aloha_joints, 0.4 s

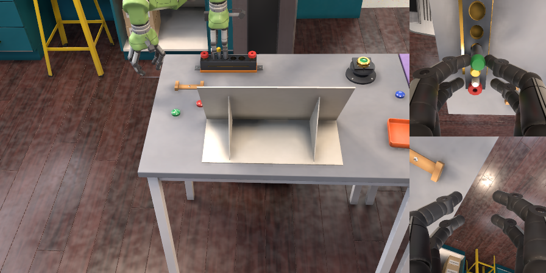R joints 14 5 55 56 114 155 150, 536 -312 960, 0 0 -100, 65 -76 0, 39, tips 18 -27 147, 18 27 147, -18 27 147, -18 -27 146. L joints -44 -13 74 54 115 153 -12, 385 -91 966, 0 0 -100, 99 15 0, 14, tips 18 15 147, 18 -16 146, -18 -27 147, -18 27 147. Torso joints 750. Base. Camera 1777 244 1961, -67 -20 -71, -23 97 -6
[-0.760, -0.232, 1.296, 0.940, 2.009, 2.679, -0.218, 0.11, 0.018, 0.015, 0.147, 0.018, -0.016, 0.146, -0.018, -0.027, 0.147, -0.018, 0.027, 0.147, 0.246, 0.081, 0.961, 0.971, 1.997, 2.700, 2.614, 0.31, 0.018, -0.027, 0.147, 0.018, 0.027, 0.147, -0.018, 0.027, 0.147, -0.018, -0.027, 0.146, 0.750, 0.000, 0.000, 0.000]

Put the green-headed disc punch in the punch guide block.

[-0.761, -0.229, 1.272, 0.956, 2.022, 2.664, -0.204, 0.00, 0.018, 0.008, 0.144, 0.018, -0.006, 0.143, -0.018, -0.027, 0.147, -0.018, 0.027, 0.147, 0.246, 0.081, 0.961, 0.971, 1.997, 2.700, 2.614, 0.30, 0.018, -0.028, 0.147, 0.018, 0.027, 0.147, -0.018, 0.026, 0.147, -0.018, -0.027, 0.146, 0.750, 0.000, 0.000, 0.000]
